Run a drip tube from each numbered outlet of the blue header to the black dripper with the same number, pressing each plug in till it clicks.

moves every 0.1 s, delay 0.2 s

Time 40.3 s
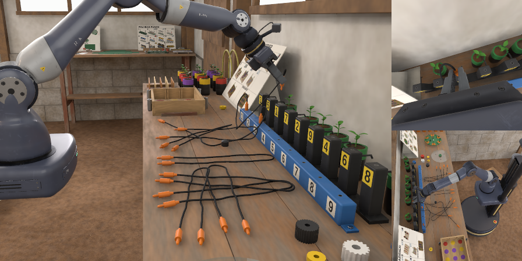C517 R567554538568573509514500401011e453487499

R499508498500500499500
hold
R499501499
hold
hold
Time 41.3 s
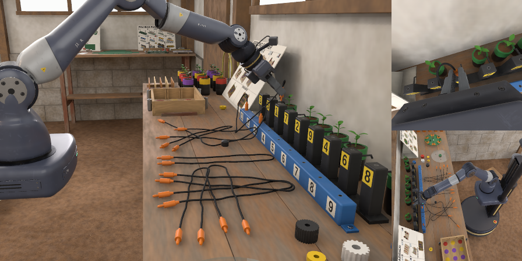C517 R567561538570570510514500401011e454488500

hold
hold
hold
R500502499501500497500
R499506499501500494500
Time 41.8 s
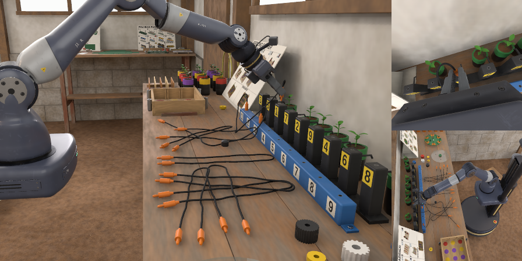C517 R567561538570571510514500401011e454488499

R498507500501500496500
R498506500501500498500
R499506499
R499507499
R498510499
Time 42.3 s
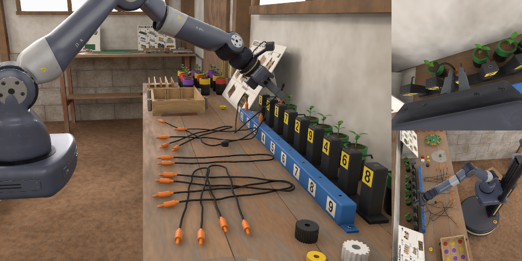C517 R567564538574566511514501401011e454489500

R498513498
R498515498
R498517498
R498508499
R499498499
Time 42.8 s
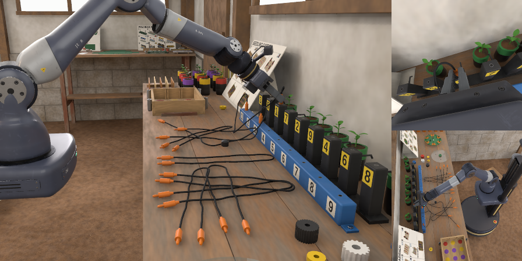C517 R567567538576564512514501401011e454489500

R499497499
hold
hold
hold
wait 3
R499499499
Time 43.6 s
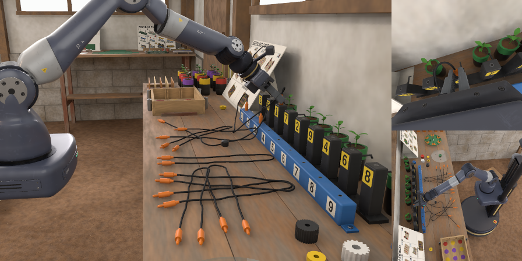C517 R567567538574566511514501401011e454490500

hold
hold
hold
R499499499500500500510
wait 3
R495495498
R487486497
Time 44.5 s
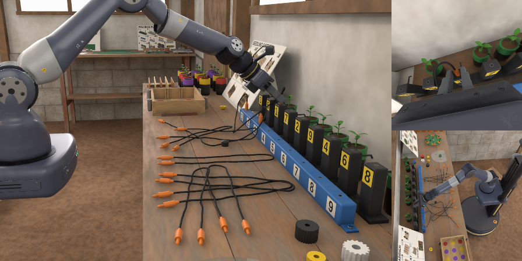C517 R567567538574566511514501401021e455490500

R477478498500500502500
R469479499499500507500
R466486501498500512500
R468495503498500516500
R470501505498500518500
